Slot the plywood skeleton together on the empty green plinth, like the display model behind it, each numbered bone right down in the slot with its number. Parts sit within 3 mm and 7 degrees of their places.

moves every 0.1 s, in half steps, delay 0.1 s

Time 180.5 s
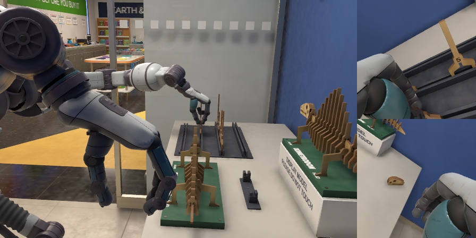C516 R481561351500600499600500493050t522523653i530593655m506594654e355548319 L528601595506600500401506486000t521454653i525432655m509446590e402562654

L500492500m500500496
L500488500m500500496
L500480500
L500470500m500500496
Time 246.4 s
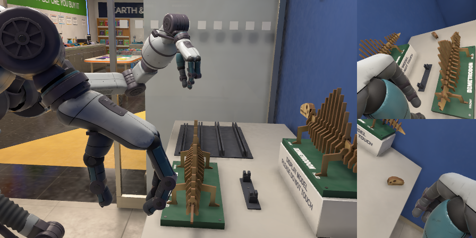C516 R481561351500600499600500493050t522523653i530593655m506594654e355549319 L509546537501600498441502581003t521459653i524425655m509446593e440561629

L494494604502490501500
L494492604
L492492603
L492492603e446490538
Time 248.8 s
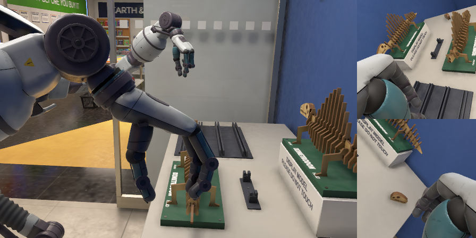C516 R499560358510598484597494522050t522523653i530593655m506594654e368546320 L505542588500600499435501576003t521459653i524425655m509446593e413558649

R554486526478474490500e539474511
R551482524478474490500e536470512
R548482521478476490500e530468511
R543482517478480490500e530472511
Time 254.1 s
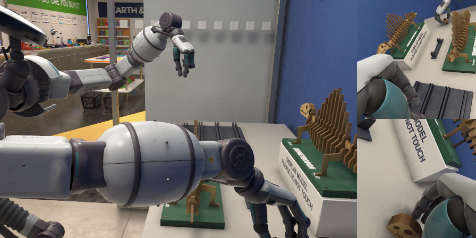C516 R559614387522592468586497551040t522528653i530588655m506589655e423545345 L505542588500600499435501576003t521459653i524425655m509446593e413558649

Rt499505500i500494500m500494500e498498499
Rt499505500i500494500m500494500
Rt500505500i500494500m500494500
Rt500505500i500494500m500494500
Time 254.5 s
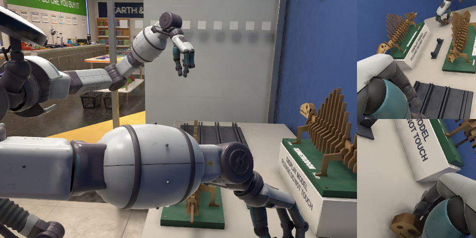C516 R559614387523592468586496551027t521533654i530580655m506581655e424545345 L505542588500600499435501576003t521459653i524425655m509446593e413558649

Rt500506500i500494500m500494500
Rt500506500i500494500m500494500
Rt500501500i500494500m500494500
Rt500506498i500496499m500498499
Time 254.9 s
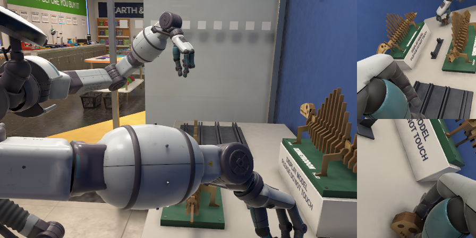C516 R559615387523592468586496551016t521538654i530574655m506575655e424545345 L505542588500600499435501576003t521459653i524425655m509446593e413558649

Rt501516495i500492496m500497497
R500500500t502525492i500488495m500495497
R500494500t502525492i500486495m500493497
R500486500i499485495m500492497
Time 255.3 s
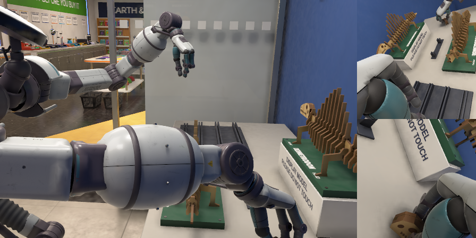C516 R559615387523592468586496551014t521539653i530573655m506574654e424545345 L505542588500600499435501576003t521459653i524425655m509446593e413558649

R498462504502496501500i499485494
R497440507502490501500
R493424516501480498500e488476493
R490422524501470498500e487474494 Le497500501
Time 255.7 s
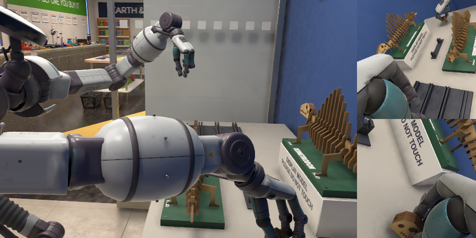C516 R559607388523592470584496554013t521540653i530573655m505574655e422543344 L505542588500600499435501576003t521459653i524425655m509446593e413558649

R488432532503464499500
R487442534503464499500
R484458537503464499500
R486456542503462499500
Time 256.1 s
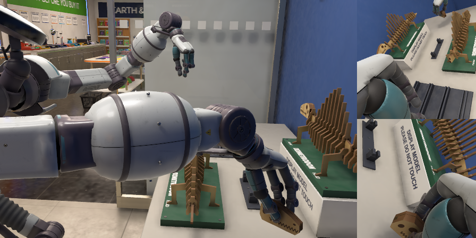C516 R557594394531592476571494570013t521540653i530573655m505574655e420539343 L505542588500600499435501576003t521459653i524425655m509446593e413558649

R484460546504462500500
R485464550504464500500e512506507
R484470552504464500500e515502511 Le503500499
R483472554504462502500
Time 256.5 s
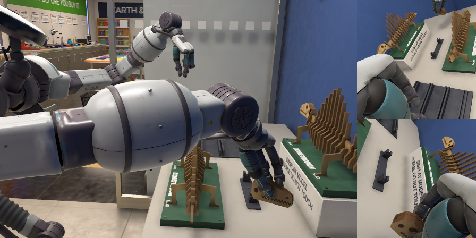C516 R554583405538592489546492588013t521540653i530573655m505574655e421541343 L505542588500600499435501576003t521459653i524425655m509446593e414559649

R485472555504462500500
R482480556504464502500
R482482556502464501500
R483482558502462501500e530504526
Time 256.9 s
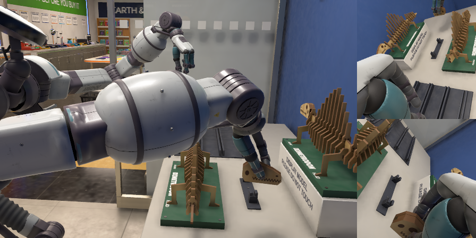C516 R551578415540592500524490597013t521540653i530573655m505574655e425543347 L505542588500600499435501576003t521459653i524425655m509446593e413558649

R483486558504462502500e533504530
R483486560504464502500e538506534
R483490558504464502500e536506533
R485488559504464502500
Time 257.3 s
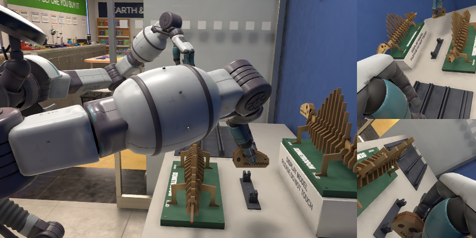C516 R547574428538592512497488599013t521540653i530573655m505574655e432544352 L505542588500600499435501576003t521459653i524425655m509446593e413558649

R486492557503464503500
R485486559503464503500
R483492560501462503500e539500550
R484494561501464503500e540498553
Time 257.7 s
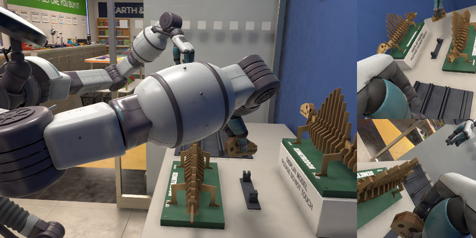C516 R543572441533591524470485594013t521540653i530573655m505574655e440545361 L505542588500600499435501576003t521459653i524425655m509446593e414559649

R484494561503464503500e544500559
R486498562503464503500e542502560
R486494562501464503500e542496564
R484496561501464503500e544500569
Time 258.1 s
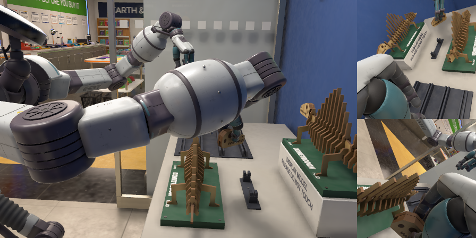C516 R539570456522591535443483580013t521540653i530573655m505574655e449545372 L505542588500600499435501576003t521459653i524425655m509446593e413558649

R486492562501464503500e539496571
R486494562501464503500e539494576
R484494561500464504500e535492579
R486494562500464504500e535492585
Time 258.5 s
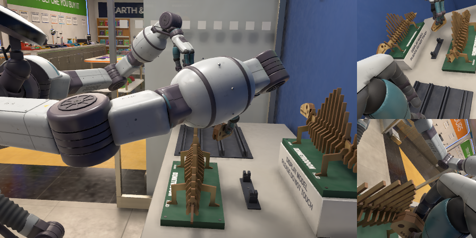C516 R536569468512591540426481565013t521540653i530573655m505574655e457545387 L505542588500600500435500576003t521459653i524425655m509446593e413558649

R485494563499464502500e533490589
R485494563499462502500e530492596
R485492563501464503500e527488597
R485496563500466504500e519480596
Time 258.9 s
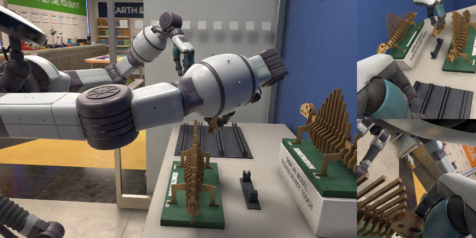C516 R531567483497591542410479538013t521540653i530573655m505574655e464543406 L505542588500600500435500576003t521459653i524425655m509446593e413558649

R487500555498472504500e509458580
R488500547497480501500e501442562
R488498543497484501500e496432559
R486502542499484502500e494428565 Le503502499
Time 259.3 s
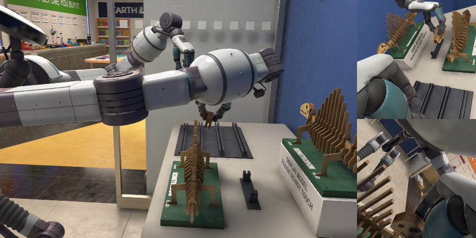C516 R528567495486590541405476519013t521540653i530573654m505574655e467535423 L505542588500600499435500576003t521459653i524425655m509446593e413558649

R485506559500488500500e497460562
R480510581500492500500e504508552 Le500500500
R477530584e509540539
R480542570498498499500e508552526
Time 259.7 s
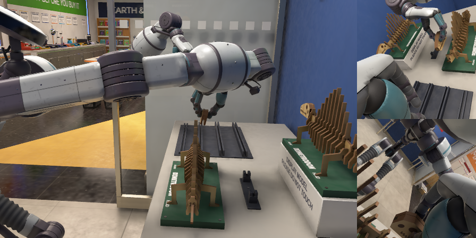C516 R524568508481590539404475510013t521540653i530573654m505574655e466528437 L505542588500600499435501576003t521459653i524425655m509446593e414559649

R486544542e507550509
R494538519e504540500
R500522504e501520494
R500512500e498510495
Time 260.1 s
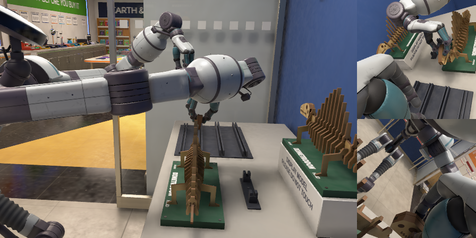C516 R521576518481591538403476509013t521540653i530573654m505574655e468538440 L505542588500600499435501576003t521459653i524425655m509446593e413558649

Re497502497
R500498500503500499500
hold
R500500500500500500500
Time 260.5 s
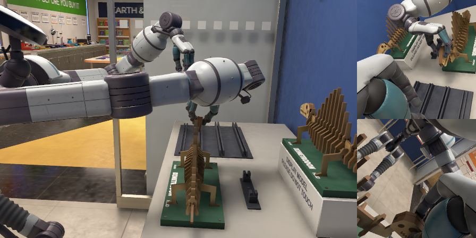C516 R521578519481590539403476509013t521540653i530573654m505574655e468539440 L505542588500600499435501576003t521459653i524425655m509446593e413558649

hold
R503504499501500503500
R504510500507500505500
R504512500
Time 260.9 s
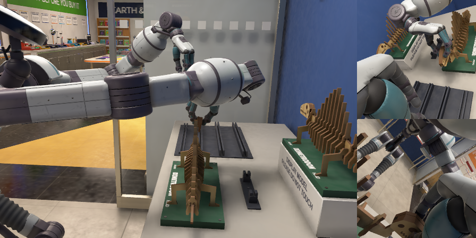C516 R521579519481590539403475509013t521540653i530573654m505574655e468540440 L505542588500600499435501576003t521459653i524425655m509446593e413558649

R501508498501502503500
R498502499
R496502500500500500500
R495502502
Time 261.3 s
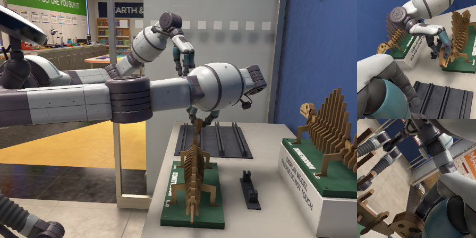C516 R522580519479589541404473509013t521540653i530573654m505574655e468542440 L505542588500600499435501576003t521459653i524425655m509446593e413558649

R496504500
R496502500
R496502500
R496502500501500494500
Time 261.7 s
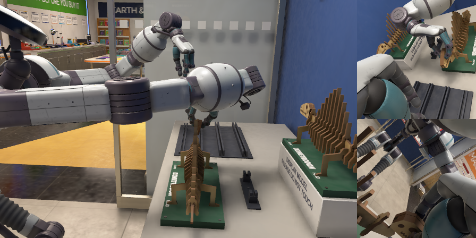C516 R521581519479589541404473509013t521540653i530573654m505574655e468542438 L505542588500600499435501576003t521459653i524425655m509446593e413558649

R496502500499500487500
R494500499499500482500e496472463
R492502499500500480500
R492504499499500482500
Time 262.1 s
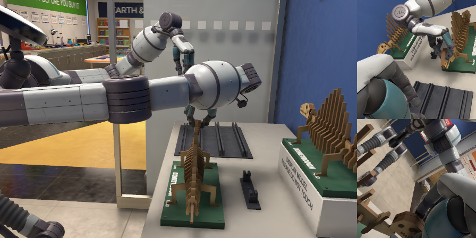C516 R520582519486590541402481509013t521540653i530573654m505574655e468539433 L505542588500600499435501576003t521459653i524425655m509446593e413558649

R494504499499500482500
R496508500
R497514501500500496500
R500520500
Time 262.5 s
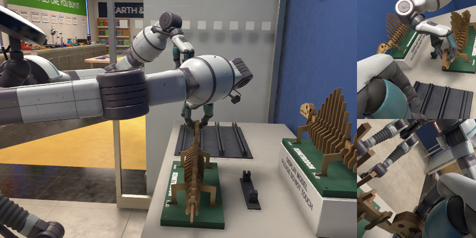C516 R519583519497592540401493509013t521540653i530573654m505574655e467536426 L505542588500600499435501576003t521459653i524425655m509446593e413558649

R501520498
R501520498
R500516500e499504497
R500512500
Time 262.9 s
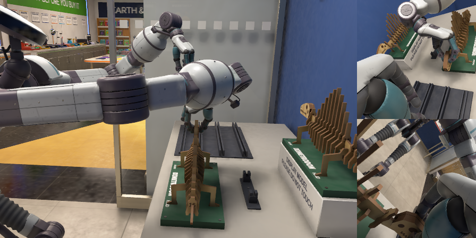C516 R519587519498592540401494509013t521540653i530573654m505574655e467539426 L505542588500600499435501576003t521459653i524425655m509446593e413558649

R500508500
R500506500
hold
hold
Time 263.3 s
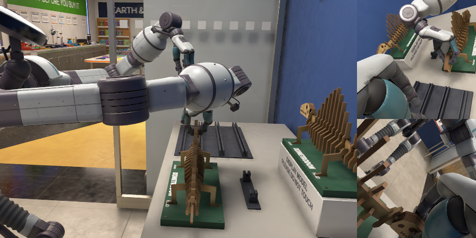C516 R519590519498592540401494509013t521540653i530573654m505574655e467539425 L505542588500600499435501576003t521459653i524425655m509446593e413559649

Rt501521493i500487495m501493497
Rt500509497i500494498m500497498
Rt500499500i499500500m499500500
Ri500501500m500501500
Ri500501500m500501500
Rt500500499i500501500m500501500
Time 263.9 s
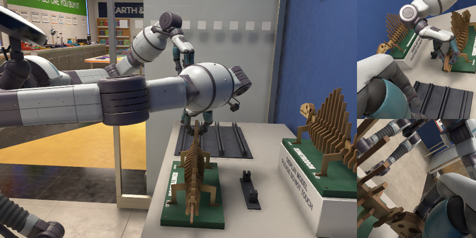C516 R519590519498592540401494509016t521538654i529574655m505575655e467539425 L505542588500600499435501576003t521459653i524425655m509446593e413559649

Rt500499500i500502500m500502500
Rt500495500i500507500m500506500
Rt500492500i500510500m500509500
Rt500490500i500511500m500511500
